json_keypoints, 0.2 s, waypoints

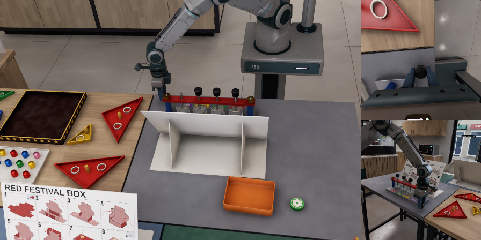R 371 -445 34, -1 1 -100, -100 -2 1, 28. Base. Camera 1676 6 1202, -69 -21 -69, -19 98 -10
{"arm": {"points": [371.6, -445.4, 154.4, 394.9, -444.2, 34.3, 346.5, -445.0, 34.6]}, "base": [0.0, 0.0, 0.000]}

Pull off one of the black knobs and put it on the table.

{"arm": {"points": [370.8, -445.1, 133.1, 389.4, -444.3, 13.0, 351.0, -444.8, 13.2]}}
